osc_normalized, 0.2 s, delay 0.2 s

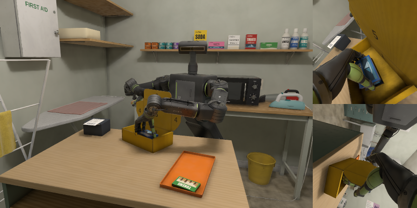R 381 -84 163, 64 60 -48, -69 72 -2, 96, tips 15 -17 120, 21 107 124, 4 112 123, -12 112 119, -28 109 99. L 492 76 56, -17 -2 -99, 8 100 -3, 94, tips 14 12 123, 21 -99 126, 4 -96 125, -12 -96 121, -28 -94 108. Base. Camera 1188 862 445, -68 -70 -21, -72 69 1

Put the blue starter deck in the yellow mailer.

[0.000, 0.000, 0.000, 0.000, 0.000, 0.000, -1.00, 0.000, 0.000, 0.000, 0.000, 0.000, 0.000, 0.000, 0.000, 0.000, 0.000, 0.000, 0.000, 0.000, 0.000, 0.000, 0.000, 0.000, -0.032, 0.000, 0.000, 0.000, -0.65, 0.000, 0.000, 0.000, 0.000, 0.000, 0.000, 0.000, 0.000, 0.000, 0.000, 0.000, 0.000, 0.000, 0.000, 0.000, 0.000, 0.000, 0.000]
